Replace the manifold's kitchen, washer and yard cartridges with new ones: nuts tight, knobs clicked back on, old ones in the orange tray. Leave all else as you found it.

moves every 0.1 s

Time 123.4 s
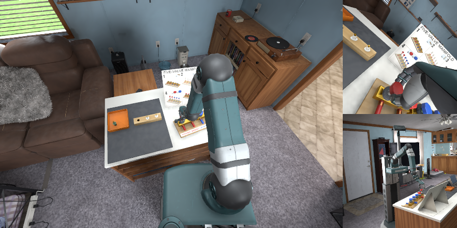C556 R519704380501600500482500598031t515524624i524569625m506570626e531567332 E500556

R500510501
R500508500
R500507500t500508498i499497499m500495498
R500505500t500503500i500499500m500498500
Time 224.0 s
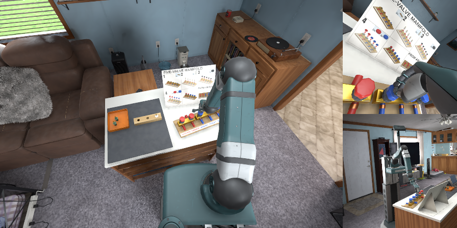C556 R554704396500600503511497599010t516537624i524560627m507563627e551571336 E500556

Rt497479503i500504500m501506502
R500507497i499497498m500495498
Rt498487501i499495498m499492497
Rt498484500i499500498m499497497
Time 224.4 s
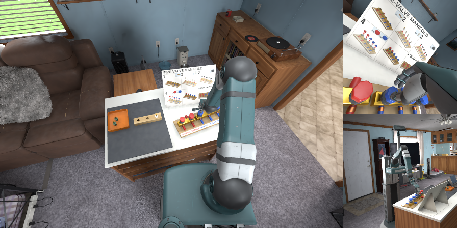C556 R553704397500600503511497599019t515529626i524562626m507564627e551571335 E500556

R500512494498500500500t499474498i500512499m499510498
R500516491497499500500t498482500i500504500m500504500
R499517490t499479500i500504500m500503500
R499516492
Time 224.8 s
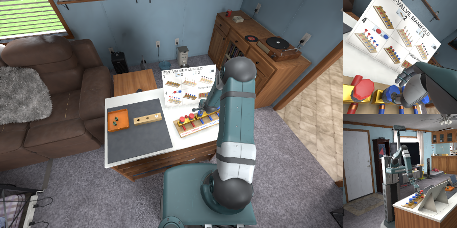C556 R553705396500600501511499599024t515529622i524567625m506568626e551571336 E500556

Rt499476502
R500515494499500500500t499475503
R500514494t499475503
R500513493t500474504
Rt500473504
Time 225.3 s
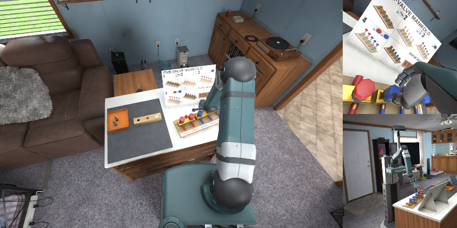C556 R553705396500600501511499599024t515529622i524568625m506568625e551571336 E500556

R500513493t500472504
hold
Rt500471502
Rt500470501
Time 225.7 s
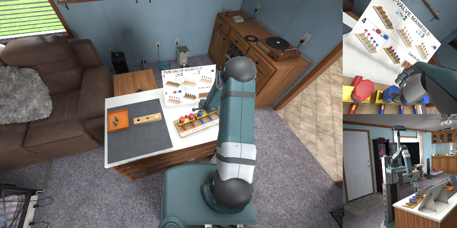C556 R553704396500600501511499599025t515529624i524568625m506568625e551571335 E500556

R500510492t500470501
R500506492t500469501
R500504497t500494500
R500507498t500518499
